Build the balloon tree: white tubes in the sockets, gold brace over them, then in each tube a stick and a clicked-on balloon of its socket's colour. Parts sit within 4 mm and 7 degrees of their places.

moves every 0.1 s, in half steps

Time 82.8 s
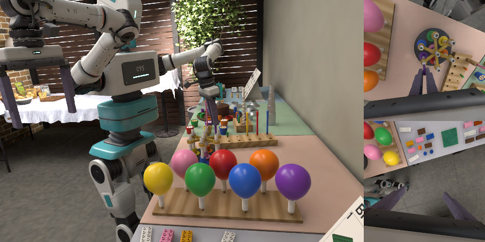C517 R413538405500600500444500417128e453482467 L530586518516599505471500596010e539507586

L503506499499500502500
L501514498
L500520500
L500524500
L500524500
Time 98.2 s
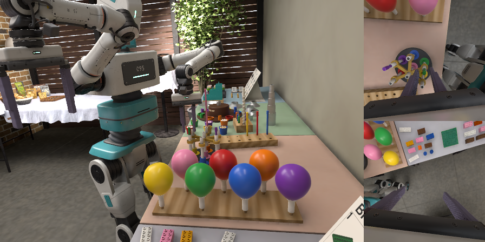C517 R413538405500600500444500417128e453482467 L500595525501600499400501496036e539509587

hold
hold
L501500522502492501500
L504500546504484501500
L518496573504474501500
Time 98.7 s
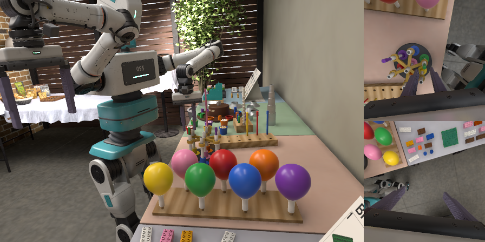C517 R413538405500600500444500417128e453482467 L501594532500600501401501488036e540509590

L532494593506466502500
L549494594508462503500
L563494589508462503500e485504609
L575498580508462503500e479508607
L578504575508462503500e475516593
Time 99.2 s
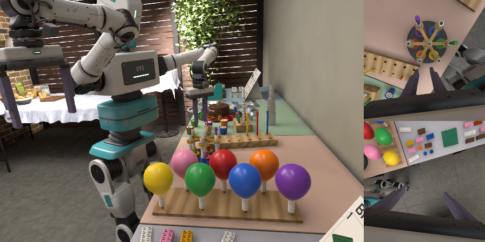C517 R413538405500600500444500417128e453482467 L517593555497600506411500454036e538510620

L582514571508462503500e474520578
L580524571508464503500
L571536572508464503500
L559548575507462504500
L545558574507462504500
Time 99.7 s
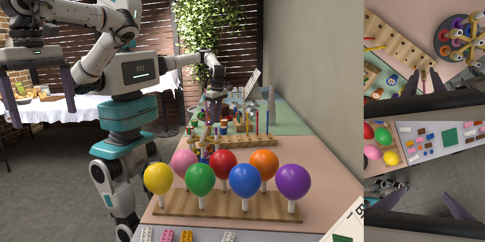C517 R413538405500600500444500417128e453482467 L536603575489599509433499426036e530517639

L529564571505464504500
L513560555503472503500
L504550537502480501500
L501536517502488501500
L501524504
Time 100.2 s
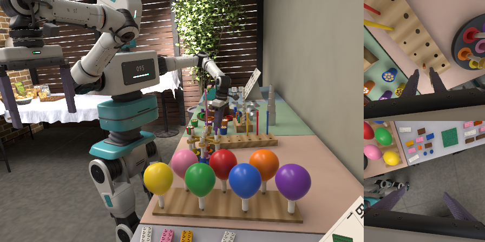C517 R413538405500600500444500417128e453482467 L538616586485598509449500414036e526523647

L500514500
L500508500
hold
hold
hold
L501512498
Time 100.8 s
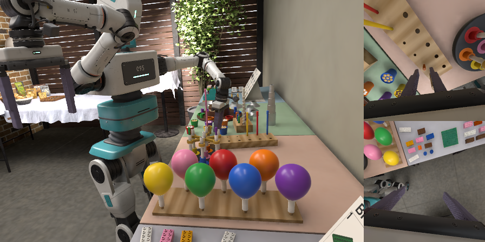C517 R413538405500600500444500417128e454482467 L538618586485598509449500414036e526523646

L501524498
L501530498e506502487
L501528496501500498464e508498488
L503518499
L502508501
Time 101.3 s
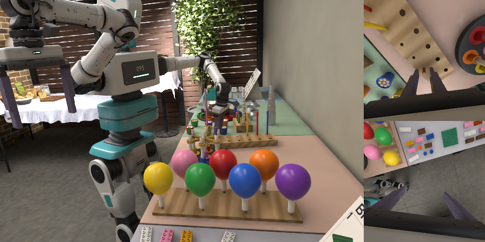C517 R413538405500600500444500417128e454482467 L539624585485598509449501414036e528524643

L500504500
hold
hold
hold
hold
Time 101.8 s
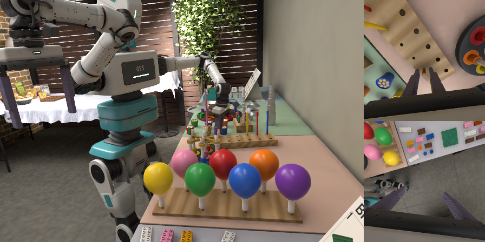C517 R413538405500600500444500417128e454482467 L539625585486599509449501414022e528524643

hold
hold
L500486500
L500472500
L500460500
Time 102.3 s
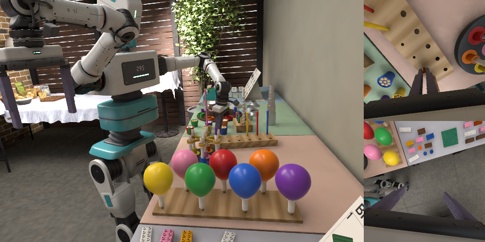C517 R413538405500600500444500417128e454482467 L539623585486599509449501414010e528524644

L501450496
L508442482
L515434463
L516432440500498500500
L511432422e535468440
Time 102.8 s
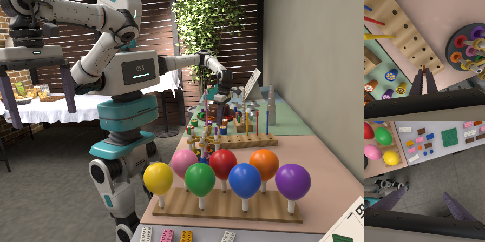C517 R413538405500600500444500417128e454482467 L541605578486599509450500414010e529520641

L499434413500498500500e535464432
L485434413500496500500e529464432
L465440417e522464434
L448442423499498502500
L432450437499498502500
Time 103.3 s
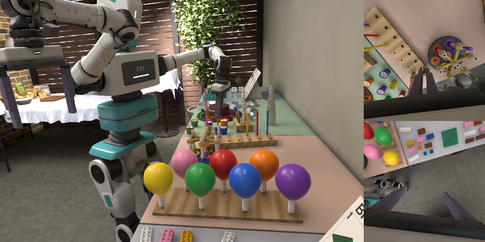C517 R413538405500600500444500417128e454482467 L535588555485599509452501413010e537510623

L427462453
L438480471500498500500
L457496484
L477510492
L492516497
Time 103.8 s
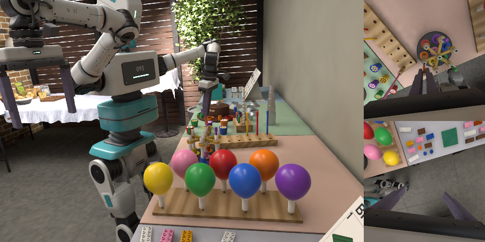C517 R413538405500600500444500417128e454482467 L521584547486599509453501412010e538506615

L500514500
L500510500
hold
hold
hold
L502504501497500501500
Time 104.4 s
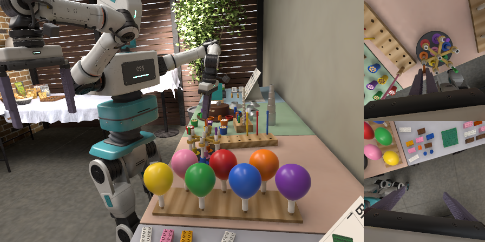C517 R413538405500600500444500417128e453482467 L521586547485599509453501412010e538507615

L504508501
L504514501497500501500
L502520501
L500524500
L498524499
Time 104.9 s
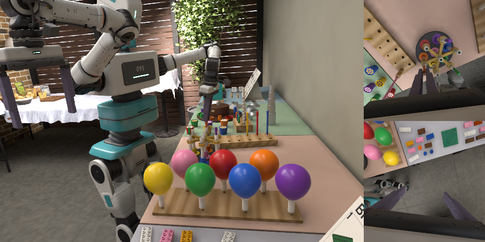C517 R413538405500600500444500417128e453482467 L521590548484599507453499412010e539510616

L500522500
L500518500
L500512500
hold
hold
hold
